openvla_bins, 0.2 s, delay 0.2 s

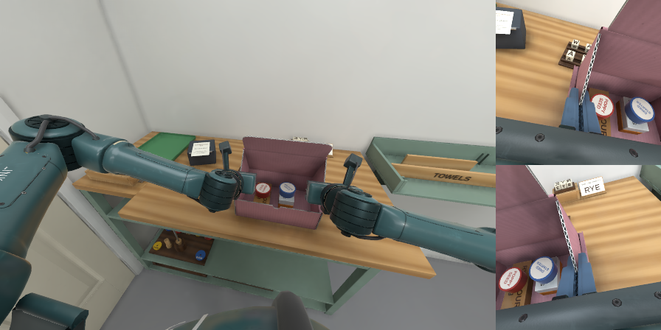R 212 61 487, 17 -8 98, 98 12 -16, 2. L -19 33 525, 18 -8 98, 98 12 -17, 2. Base. Camera 472, 0 -80 -60

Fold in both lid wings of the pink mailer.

128 128 128 128 128 128 52 128 128 128 128 128 128 7 128 128 128
